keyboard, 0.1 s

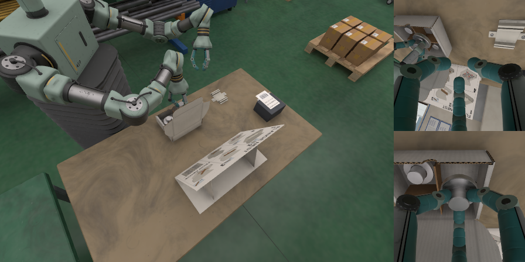R -50 748 617, 12 98 -17, 99 -10 12, 23, tips 0 -21 145, 17 9 145, -16 9 145. L 50 660 792, -1 81 -59, 49 51 70, 28, tips 0 22 146, 19 -11 146, -19 -11 147. Base. Camera 846, 3 85 52, 100 -4 0

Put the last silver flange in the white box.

R> a1 f5 x15
